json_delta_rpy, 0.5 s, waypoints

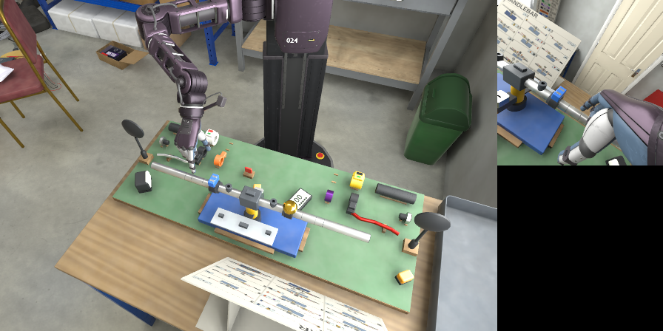R 551 -289 1032, 13 18 -97, 94 -34 6, 50, tips 13 -4 104, 13 82 105, 5 37 62, -8 34 56, -18 33 50. Base. Camera 1082 -98 1725, -59 -7 -80, -5 100 -5

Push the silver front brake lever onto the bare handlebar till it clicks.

{"arm": {"position": {"x": -144.5, "y": -49.8, "z": -87.6}, "rotation": {"roll": -7.1, "pitch": -7.4, "yaw": -0.2}, "thumb": {"thumb_x": -0.3, "thumb_y": -0.1, "thumb_z": -0.1}, "index": {"index_x": -0.2, "index_y": 0.2, "index_z": 0.3}, "middle": {"middle_x": 0.0, "middle_y": 0.0, "middle_z": 0.1}, "ring": {"ring_x": 0.6, "ring_y": 0.0, "ring_z": -0.4}, "little": {"little_x": 0.1, "little_y": 0.0, "little_z": 0.0}}, "base": {"forward": 0.1, "left": 0.2, "turn_left": 0.0}}
